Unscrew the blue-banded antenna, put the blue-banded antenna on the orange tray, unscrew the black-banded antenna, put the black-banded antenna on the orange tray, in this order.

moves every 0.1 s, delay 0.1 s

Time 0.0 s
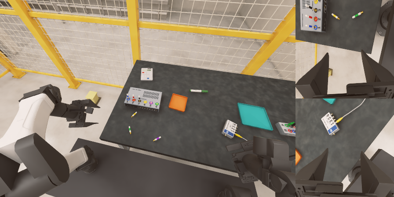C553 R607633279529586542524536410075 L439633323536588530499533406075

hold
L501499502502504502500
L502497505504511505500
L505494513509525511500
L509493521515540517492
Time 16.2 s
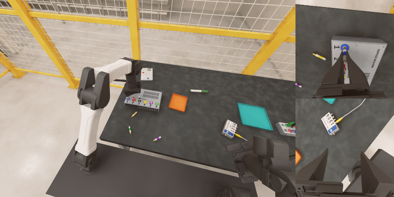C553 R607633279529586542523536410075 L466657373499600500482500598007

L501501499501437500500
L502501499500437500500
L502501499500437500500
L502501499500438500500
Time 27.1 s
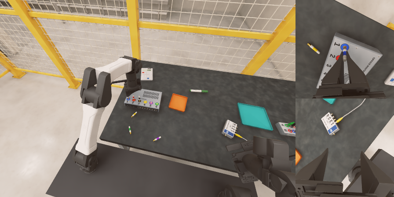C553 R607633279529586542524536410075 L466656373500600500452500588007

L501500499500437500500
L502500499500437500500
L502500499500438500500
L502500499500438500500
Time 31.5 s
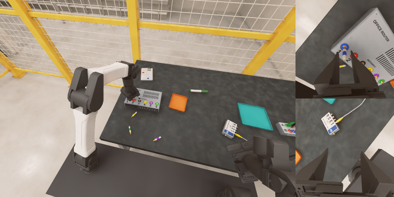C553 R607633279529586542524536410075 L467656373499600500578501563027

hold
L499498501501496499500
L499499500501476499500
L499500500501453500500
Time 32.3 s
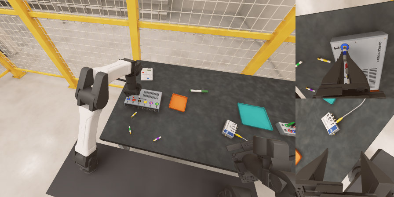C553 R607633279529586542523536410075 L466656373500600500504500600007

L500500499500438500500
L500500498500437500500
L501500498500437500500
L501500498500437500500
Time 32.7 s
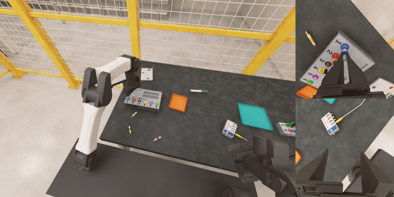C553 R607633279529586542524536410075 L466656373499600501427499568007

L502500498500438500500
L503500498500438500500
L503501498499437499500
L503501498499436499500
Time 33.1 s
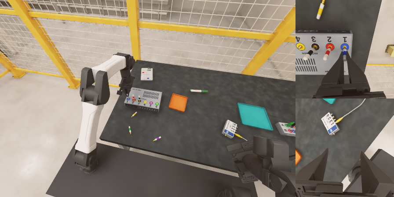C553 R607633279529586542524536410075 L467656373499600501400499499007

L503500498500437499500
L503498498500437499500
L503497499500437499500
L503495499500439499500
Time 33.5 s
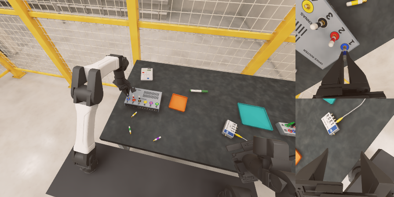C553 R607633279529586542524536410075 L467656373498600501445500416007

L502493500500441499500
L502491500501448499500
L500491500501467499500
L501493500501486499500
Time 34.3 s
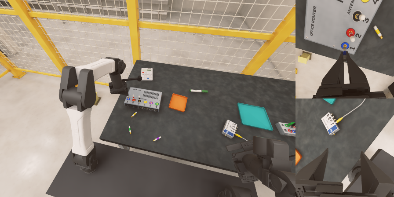C553 R607633279529586542524536410075 L467654373498600500523500403007

L506476500501506499500
L510467502503508498500
L526464500505512497500
L543467498507515495500
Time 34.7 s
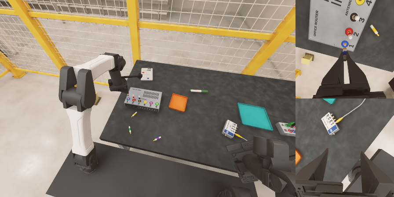C553 R607633279529586542524536410075 L470645373500600501515501401007

L557474498509516493500
L562483499511516493500
L564490500513516493500
L566495500515516492500
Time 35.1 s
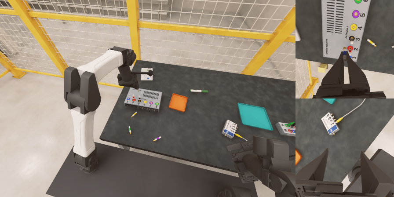C553 R607633279529586542523536410075 L492637373510599513494514401007

L565501500515515492500
L564506498515515493500
L563509498515515495500
L563512497516515496500
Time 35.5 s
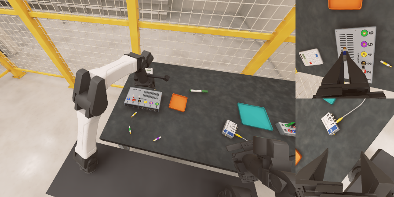C553 R607633279529586542524536410075 L517637373524592530477536409007

L563516497515515497500
L561518497514514498500
L559523498514514500500
L556526498513513501500
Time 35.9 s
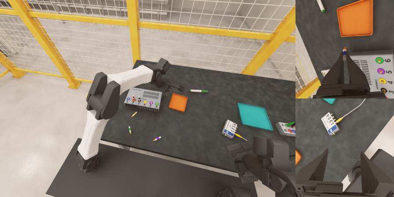C553 R607633279529586542523536410075 L539642373534584541464552423007

L546528497509511503500
L534527497506509503500
L520522498503507503500
L511516499502504502500
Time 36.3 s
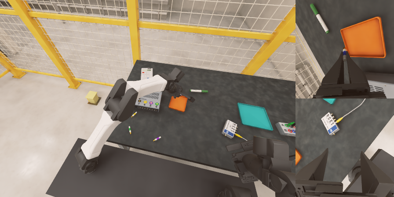C553 R607633279529586542523536410075 L556652372538580547452560436007

L505509500501502501500
hold
hold
hold
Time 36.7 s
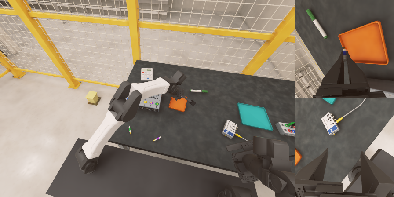C553 R607633279529586542523536410075 L559656371539580546449560439007

L502511500
L502520499
L501527499500500499500
L500529499
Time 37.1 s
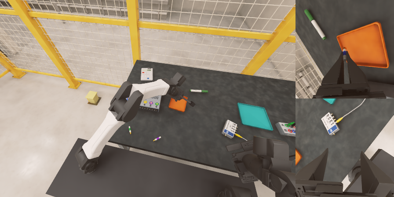C553 R607633279529586542524536410075 L559661372539579547449561439007

L500524499
L501517498499500500510
L502509498500500500508
L502505498500500500500
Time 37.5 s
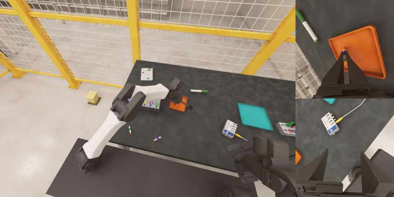C553 R607633279529586542524536410075 L560668371540579547449561439016

hold
L499504500499500500513
L499503499
L500503497500500500524
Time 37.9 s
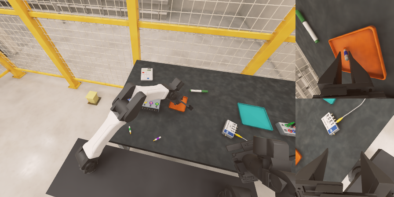C553 R607633279529586542524536410075 L559667372540579547450561439028

L499503498
L497501499
L497496497
L497495495
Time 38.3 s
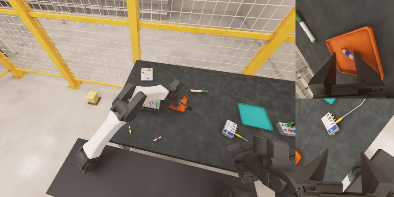C553 R607633279529586542524536410075 L559669371539579546449561439041

L498494498
L500494500
hold
hold
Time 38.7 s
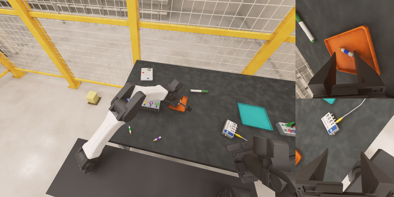C553 R607633279529586542524536410075 L558669370539580546449561439041

L500492498502504502500
L497486496505510505500
L493476496511520511500
L489467495515530516500
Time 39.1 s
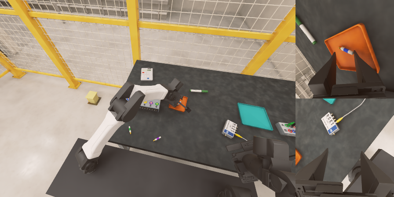C553 R607633279529586542524536410075 L556667369539580546441560446041

L481461496519538521500
L472461499520543525497
L463465502518546528500
L459470503515548530497
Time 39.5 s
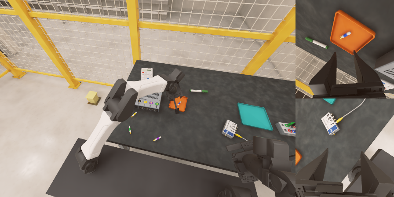C553 R607633279529586542524536410075 L546652368538581544408538510038

L456474502512548531500
L455477502510550530497
L454483501506551529500
L453489500503552529500
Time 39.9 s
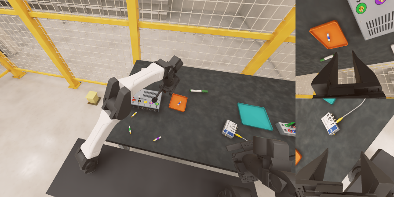C553 R607633279529586542523536410075 L528642368529590533430496572034

L452493500501553527500
L451495501499554525496
L451497502497555522500
L450496502496557519497
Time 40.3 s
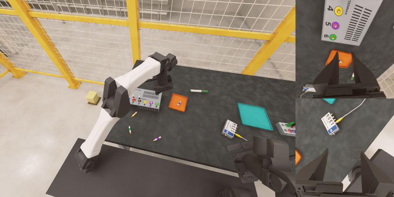C553 R607633279529586542523536410075 L509641369513598516502483599030

L451497502495557515500
L453500502495556512500
L462506501495548509500
L471511499495539506500
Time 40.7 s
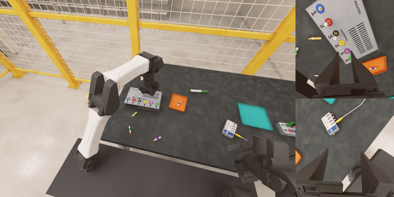C553 R607633279529586542524536410075 L491642370502600504570496571027

L483512499497527503500
L490510499498517502500
L496504500499508501500
L498500500500503500500
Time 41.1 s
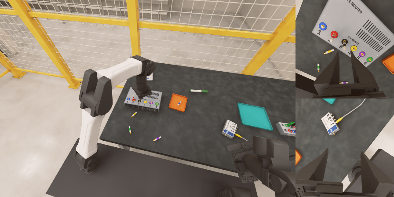C553 R607633279529586542524536410075 L486646370499600500587501550027

hold
hold
L499506501
L499513501
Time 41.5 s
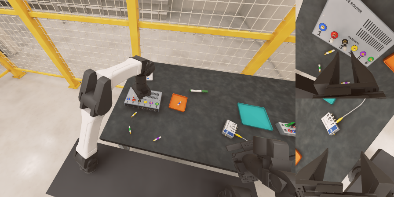C553 R607633279529586542523536410075 L486646369499600500587501548027

L498520500
L498523500
L498520499500500499500
L499513500
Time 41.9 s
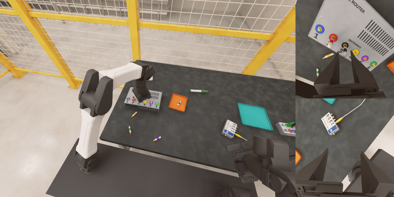C553 R607633279529586542524536410075 L486654369500600500587500549027

L499507500
hold
hold
hold
L499501500500500500473
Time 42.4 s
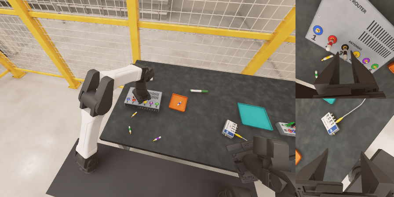C553 R607633279529586542524536410075 L486656369500600500587500548027

hold
hold
hold
L498500500500487501500
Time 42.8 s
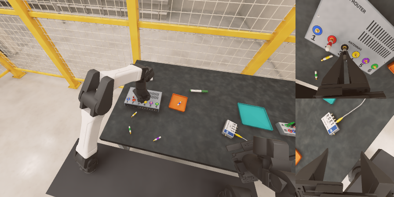C553 R607633279529586542524536410075 L486656369501600501588499548007

L498500500499464501500
L497499500499444501500
L497499500500438501500
L497499500501436501500
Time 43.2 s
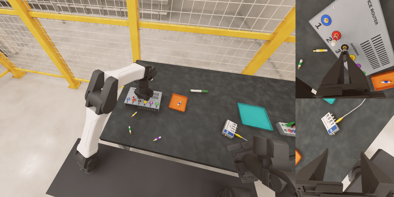C553 R607633279529586542524536410075 L486656369500600500542500591007

L500499499500437500500
L500499499500437500500
L500499499500437500500
L501499499501437500500
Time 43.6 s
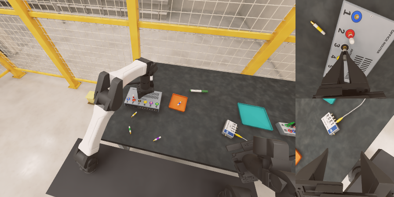C553 R607633279529586542524536410075 L486656369499600500458500591007

L501499499501437500500
L502500499500438500500
L502500499500438499500
L502499499500437499500
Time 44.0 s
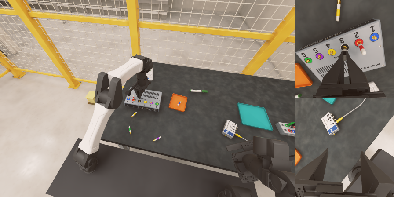C553 R607633279529586542524536410075 L486656368499600500407499537007

L502500499500437500500
L503499499500437500500
L503498500500438499500
L503496500500437499500
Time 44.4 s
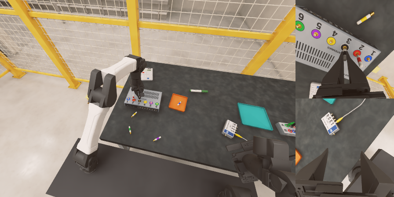C553 R607633279529586542524536410075 L487656369499600500417499444007

L503494500500438499500
L502492500500440499500
L502490500501443499500
L502490500501457499500
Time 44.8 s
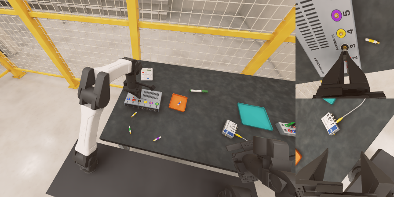C553 R607633279529586542524536410075 L487656369498600499484499401007

L500489501501477498500
L500489500501493498500
hold
hold
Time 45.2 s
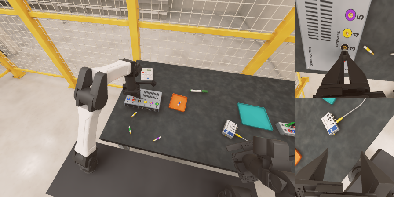C553 R607633279529586542523536410075 L487656369499600499504499400007

L501489500501499499520
L501489500
hold
hold
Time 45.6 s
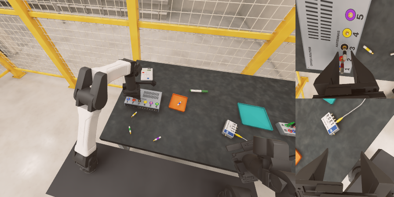C553 R607633279529586542524536410075 L487656369498600499505499400027

L502491500502513498500
L501492500501535498500
L501495500501553499500
L499500500500561500500
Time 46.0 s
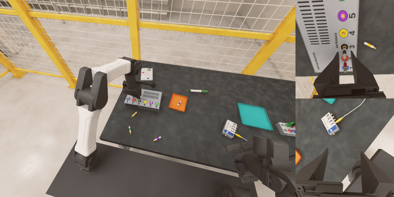C553 R607633279529586542524536410075 L488653369500600501464501407027

L497504497499562501500
L496504498498562501500
L497503499499562501500
L499502500499563500500
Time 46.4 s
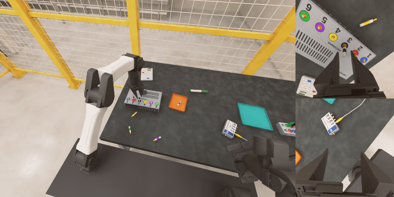C553 R607633279529586542523536410075 L487654368500600500406500466027

L500502499499563500500
L499503500500563500500
L499504500500562500500
L499504501499562500500
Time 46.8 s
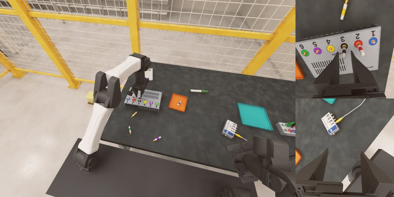C553 R607633279529586542524536410075 L486655368500600501414500550027

L499504502499562501500
L498504501499563501500
L499501500500563500500
L501499501500562499500
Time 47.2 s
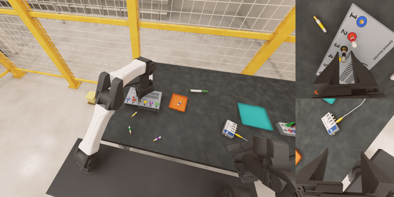C553 R607633279529586542524536410075 L485657369499600499472501596027

L502497502501562499500
L502498502500563499500
L501499500500561500500
L501500500500557500500
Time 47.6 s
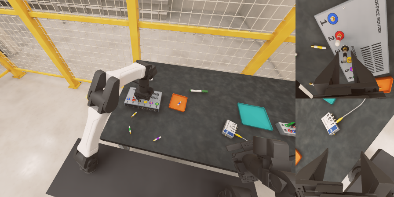C553 R607633279529586542524536410075 L486656370499600500554501584027

L501499499500543500473
L503498499500522499500
L501498500
L500498500500501500500
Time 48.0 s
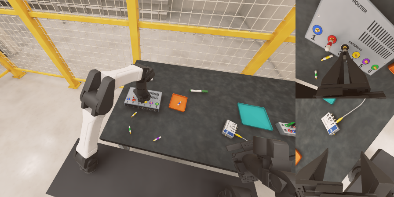C553 R607633279529586542524536410075 L486657369500600500587501549007

hold
hold
L498498501501487499500
L498498501501464500500
L497498501500445500500
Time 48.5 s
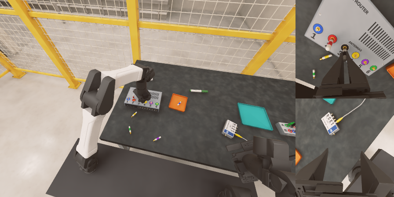C553 R607633279529586542523536410075 L486657369500600502575499566007

L497498500500438500500
L499498499501437501500
L499498499501437501500
L499498499500437500500
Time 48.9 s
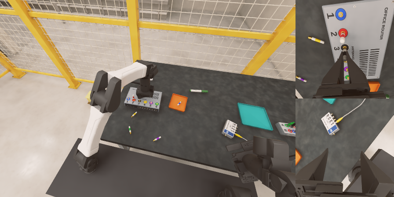C553 R607633279529586542523536410075 L486657369499600500511500599007

L500498499500437500500
L500498499500437500500
L501497499500437500500
L501497499500437500500
